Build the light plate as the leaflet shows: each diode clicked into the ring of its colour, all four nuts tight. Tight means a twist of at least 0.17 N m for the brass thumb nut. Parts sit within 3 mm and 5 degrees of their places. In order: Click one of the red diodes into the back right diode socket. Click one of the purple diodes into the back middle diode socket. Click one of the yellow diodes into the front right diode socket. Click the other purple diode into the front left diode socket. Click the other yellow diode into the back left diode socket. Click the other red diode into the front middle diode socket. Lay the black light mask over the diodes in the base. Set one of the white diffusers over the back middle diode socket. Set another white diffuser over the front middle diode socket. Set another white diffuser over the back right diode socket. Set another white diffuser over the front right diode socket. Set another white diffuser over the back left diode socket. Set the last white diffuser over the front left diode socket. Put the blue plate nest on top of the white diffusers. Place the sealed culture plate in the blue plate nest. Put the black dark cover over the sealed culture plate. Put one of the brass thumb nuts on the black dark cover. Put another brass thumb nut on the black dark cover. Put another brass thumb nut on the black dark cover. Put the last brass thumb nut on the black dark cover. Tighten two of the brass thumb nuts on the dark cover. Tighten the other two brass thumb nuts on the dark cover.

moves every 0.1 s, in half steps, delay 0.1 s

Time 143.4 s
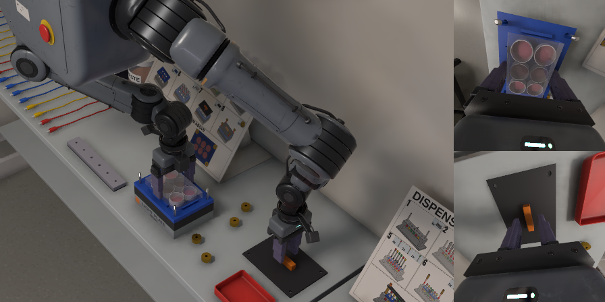C540 R551835558500600499423499436036e553707508 L481822601500600500577500563085e399746629

R500528500500500500464
R500516502
hold
hold
hold
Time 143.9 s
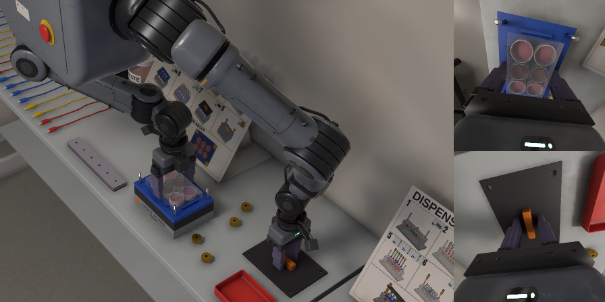C540 R551840558500600499423499436032e551711511 L481822601500600500577500563085e398746629

hold
hold
L500500500
hold
hold
hold
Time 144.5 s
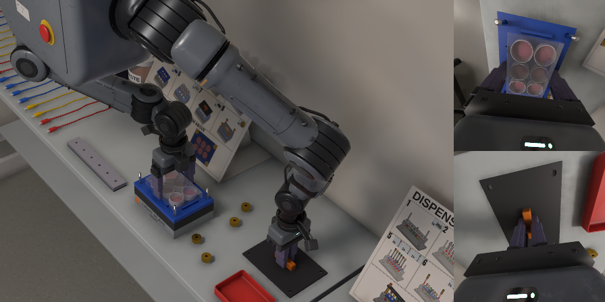C540 R551840558500600499423500436013e551711511 L481822601500600500578500563085e398746629

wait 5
L500500500500500500514
hold
hold
hold
R502496500 L500496500
R502474500 L498472502
R500448500 L493450508500496500460
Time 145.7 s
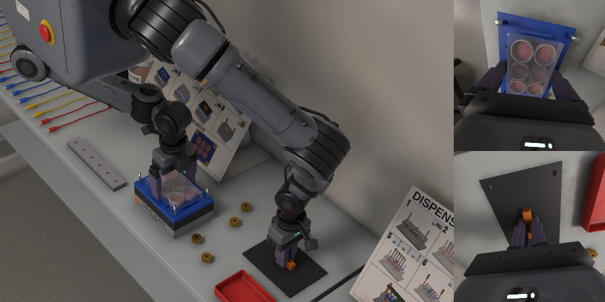C540 R551840558500600499423499436013e551711511 L481822601500600500578500563094e398746629

R497434503 L478448523500480500460
R486432511 L458460544500460500460
R467438527 L440480564500444500500
R452444543 L430496576500436500500
R445446547 L427504581500434502460
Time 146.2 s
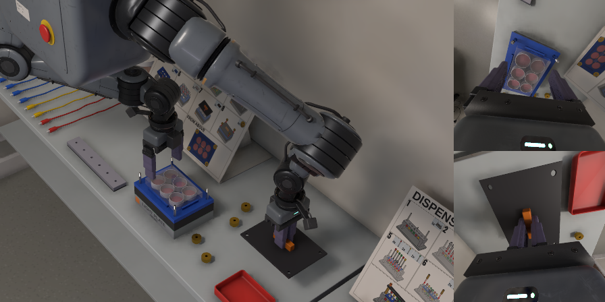C540 R547823561500600500423500436013e554703505 L473811610500600500557500582079e385744627

R443448549e508500527 L429504579500432502472
R442458553e507508541 L430502576500432500500
R434472557e501520551 L431502578502432500500
R431484558e494530559 L429504579502432500500
R431494560e489534566 L431502580502434500500
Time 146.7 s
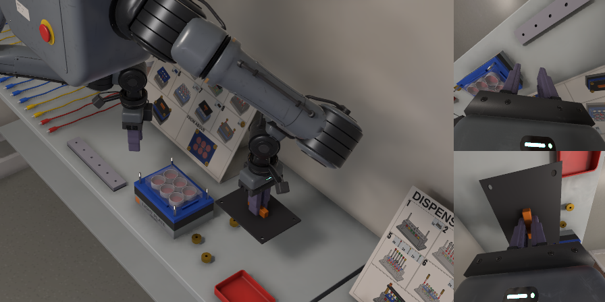C540 R531811575500600500423500436013e555705514 L453811632500600499497501600036e366736615

R431498560e484534571 L437502569500442500500
R431500560e479534572 L451502556500454500500
R431500560e475534573 L472502531500472502500
R429500560e471532574
R431498560e467528575 L501500504502500500500
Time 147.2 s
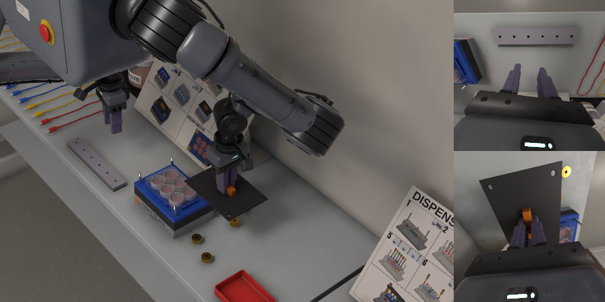C540 R512810591500600499423500436013e550715533 L438812648500600499451501587036e370732594

R433498559e463524573
R439498552e462520563
R448500544e468514552
R469500527
R488498511
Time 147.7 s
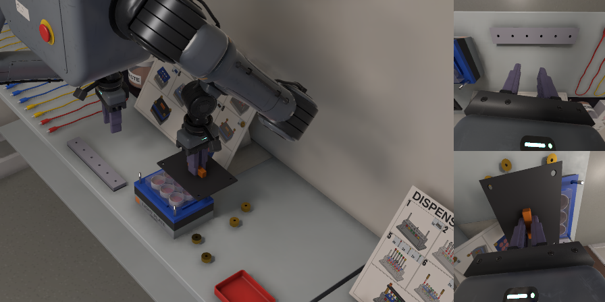C540 R494810606500600499423499436013e540721552 L438812648500600500451500587036e369732595

R498498502
hold
L500500500
hold
R498500498
